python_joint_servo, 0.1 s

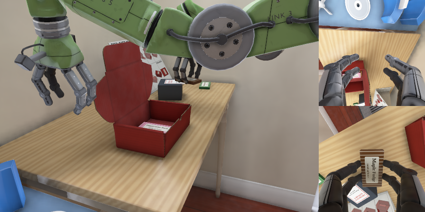R joints 11 -28 65 80 110 159 32, 417 -263 127, 0 -1 -100, 39 92 -1, 46, tips 19 -30 146, 18 32 146, -18 31 146, -18 -31 146. L joints 16 -8 73 53 71 -144 -132, 539 265 194, 17 -20 -97, 99 4 16, 60, tips 18 38 147, 18 -38 147, -18 -38 147, -18 38 147. Torso joints 727. Base. Camera 154 637 357, 38 -86 -35, -92 -39 -3
right.servo_j([0.190, -0.482, 1.133, 1.391, 1.914, 2.780, 0.561])
right.gripper.move(0.046)
right.move_thumb(0.019, -0.030, 0.146)
right.move_index(0.018, 0.032, 0.146)
right.move_middle(-0.018, 0.031, 0.146)
right.move_ring(-0.018, -0.031, 0.146)
left.servo_j([0.273, -0.134, 1.268, 0.920, 1.241, -2.505, -2.298])
left.gripper.move(0.060)
left.move_thumb(0.018, 0.038, 0.147)
left.move_index(0.018, -0.038, 0.147)
left.move_middle(-0.018, -0.038, 0.147)
left.move_ring(-0.018, 0.038, 0.147)
torso.move(0.727)
base.move(0.000, 0.000, 0.000)

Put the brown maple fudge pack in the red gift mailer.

right.servo_j([0.015, -0.486, 1.119, 1.415, 1.901, 2.803, 0.605])
right.gripper.move(0.031)
right.move_thumb(0.019, -0.013, 0.141)
right.move_index(0.018, 0.006, 0.139)
right.move_middle(-0.018, 0.005, 0.138)
right.move_ring(-0.018, -0.007, 0.139)
left.servo_j([0.274, -0.134, 1.267, 0.920, 1.241, -2.505, -2.299])
left.move_middle(-0.018, -0.039, 0.147)
left.move_ring(-0.018, 0.037, 0.146)
